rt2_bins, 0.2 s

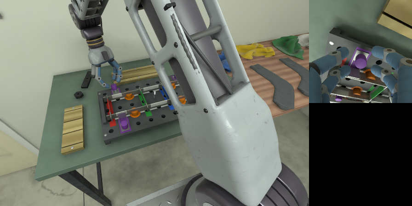R 840 169 57, -22 -9 -97, 41 -91 -1, 36, tips 18 -26 146, 18 26 146, -18 26 147, -18 -26 147. Camera 300 163 461, 64 -23 -73, -34 -94 0

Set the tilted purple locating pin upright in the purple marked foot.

0 129 128 117 128 129 128 180 128 128 128 128 128 128 128 128 128 128 128 128
